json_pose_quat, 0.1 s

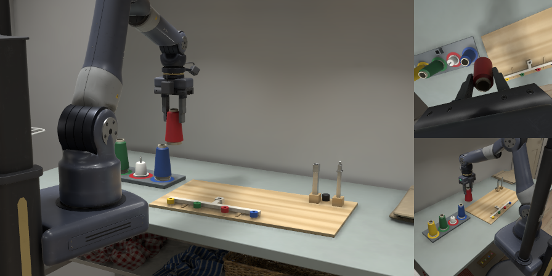R 485 148 217, 0 -1 -100, 22 -98 1, 43. Camera -758 -1106 544, 73 65 -21, 67 -74 0
{"arm": {"position": [0.485, 0.148, 0.217], "rotation": [0.006, 0.994, 0.111, -0.002], "gripper": 0.043}}

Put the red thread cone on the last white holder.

{"arm": {"position": [0.482, 0.201, 0.226], "rotation": [0.003, 0.994, 0.111, -0.001], "gripper": 0.038}}
